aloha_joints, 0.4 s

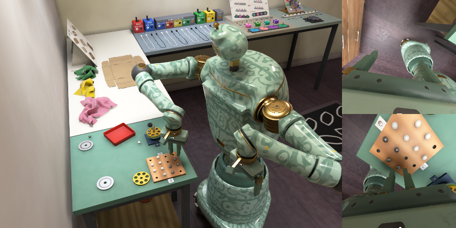R joints 111 15 -102 112 121 -93 82, 410 -11 55, 0 -1 -100, 67 -74 0, 23. L joints 87 84 -58 144 151 -128 107, 313 320 136, -9 0 -100, 0 -100 0, 110. Torso joints 213. Base. Camera 843 780 924, -38 -71 -59, -87 50 -4
[1.514, 1.474, -1.016, 2.509, 2.637, -2.237, 1.862, 1.00, 1.944, 0.255, -1.787, 1.961, 2.109, -1.625, 1.431, 0.21, 0.213, 0.000, 0.000, 0.000]

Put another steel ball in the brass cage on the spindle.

[1.513, 1.474, -1.016, 2.509, 2.637, -2.236, 1.861, 1.00, 1.934, 0.252, -1.790, 1.958, 2.094, -1.618, 1.431, 0.21, 0.213, 0.000, 0.000, 0.000]
